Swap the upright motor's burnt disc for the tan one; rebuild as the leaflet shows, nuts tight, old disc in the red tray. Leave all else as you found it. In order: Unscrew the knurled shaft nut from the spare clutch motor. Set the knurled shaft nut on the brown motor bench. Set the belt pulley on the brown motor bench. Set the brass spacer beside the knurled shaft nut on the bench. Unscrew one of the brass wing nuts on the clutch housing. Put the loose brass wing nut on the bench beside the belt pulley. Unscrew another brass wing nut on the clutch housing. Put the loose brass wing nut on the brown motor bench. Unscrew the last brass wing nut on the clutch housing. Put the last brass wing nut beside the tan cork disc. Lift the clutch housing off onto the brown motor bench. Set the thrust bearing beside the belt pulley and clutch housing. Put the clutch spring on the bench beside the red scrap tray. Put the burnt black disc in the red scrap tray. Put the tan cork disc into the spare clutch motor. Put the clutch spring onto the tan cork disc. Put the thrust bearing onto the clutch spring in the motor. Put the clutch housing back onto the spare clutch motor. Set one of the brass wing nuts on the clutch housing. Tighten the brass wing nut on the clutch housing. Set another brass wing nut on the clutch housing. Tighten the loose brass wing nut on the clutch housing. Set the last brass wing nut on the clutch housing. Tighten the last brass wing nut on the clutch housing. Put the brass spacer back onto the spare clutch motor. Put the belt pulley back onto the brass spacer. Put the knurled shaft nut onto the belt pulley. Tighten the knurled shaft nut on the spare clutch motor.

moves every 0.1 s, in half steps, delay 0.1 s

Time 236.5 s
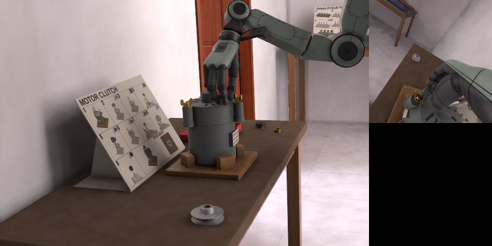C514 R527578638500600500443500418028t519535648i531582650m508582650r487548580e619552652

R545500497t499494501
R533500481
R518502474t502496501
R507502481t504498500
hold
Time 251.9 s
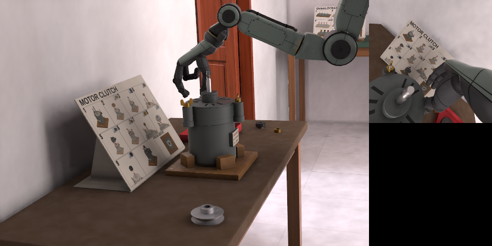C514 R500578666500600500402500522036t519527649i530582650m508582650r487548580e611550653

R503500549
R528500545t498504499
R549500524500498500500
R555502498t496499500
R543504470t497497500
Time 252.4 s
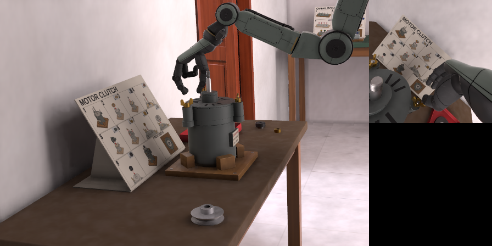C514 R502578676500600500402500522028t521535648i530582650m508582650r487548580e612550655

R522502451t499495501
R494500446
R468500459t502496501
R452500483t504498501
R448500508t505501500
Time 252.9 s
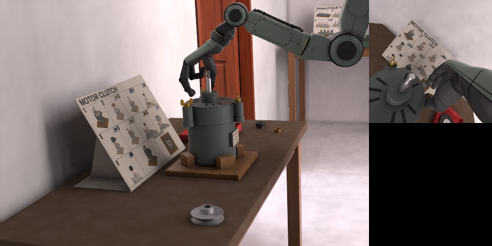C514 R504578665500600500402500521036t516527649i530582650m508582650r487548580e613550653

R460500534
R484498550t502506499
R515498549t500506499
R539500538t497505499
R553502514
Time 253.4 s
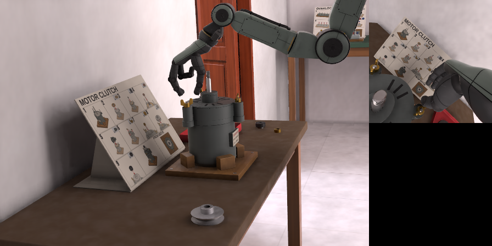C514 R498578673500600500402500521032t524531649i530582650m508582650r487548580e609549655

R553502486t495498500
R536502461t497496501
R512502447t499495501
R483502451t501495501
R459500465t503496501
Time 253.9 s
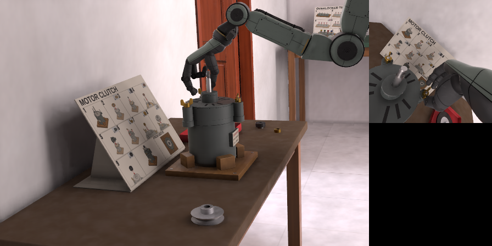C514 R508578669500600500402500521031t516532648i530582650m508582650r487548580e618551653

R449500492t504499500
R451500519t504502500
R471500542t503505500
R496498554t501506499
R523498546t499506499
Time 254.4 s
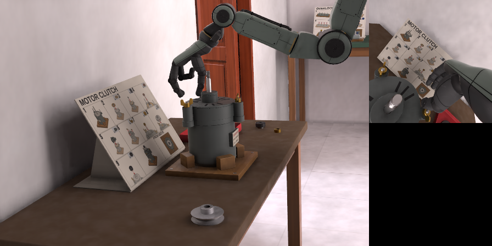C514 R497578669501600500402500521037t522526649i530582650m508582650r487548580e608549654

R544500531
R552502502t496500500
R548502475t496497500
R526502459
R504502458t499495501
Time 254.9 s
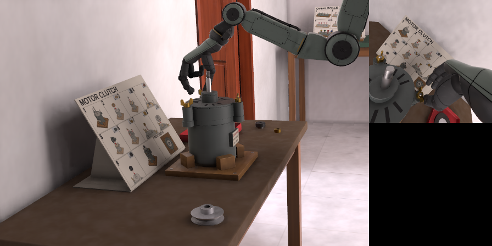C514 R507578674500600500402500522028t519534648i530582650m508582650r487548580e616551654

R489502468t501495501
R483502479t503497501
R488500488t504499501
Rt505502500
Rt505503500
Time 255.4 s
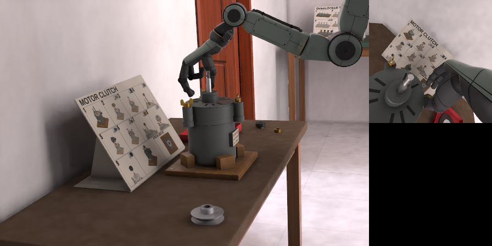C514 R505578667500600500402500521037t516526649i530582650m508582650r487548580e616551653

Rt505504500
Rt505504500
R496500499t504505499
R492500497
R488500496t502505499
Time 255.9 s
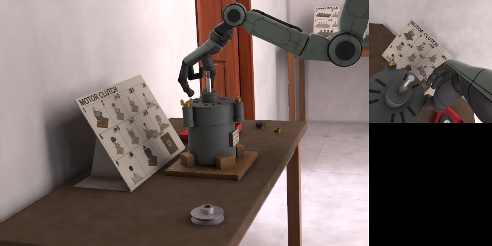C514 R505578666500600500402500521035t520528649i530582650m508582650r487548580e615551653

R486500498
R486500500
R488500502
R487500504t501505499
R489500506t500505499
